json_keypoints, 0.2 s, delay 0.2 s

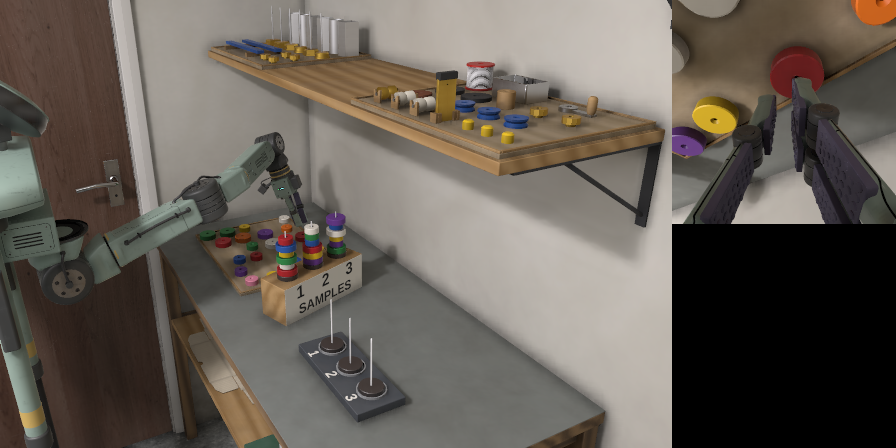R 903 240 78, 25 -20 -95, 61 79 0, 12. Base. Camera 206 -1404 822, 41 82 -39, 89 -45 -2
{"arm": {"points": [872.9, 264.1, 191.1, 893.6, 227.7, 77.6, 912.8, 252.8, 77.5]}, "base": [0.0, 0.0, 0.000]}

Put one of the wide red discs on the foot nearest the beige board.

{"arm": {"points": [882.3, 270.4, 190.6, 889.1, 214.3, 77.4, 938.1, 277.8, 77.3]}}
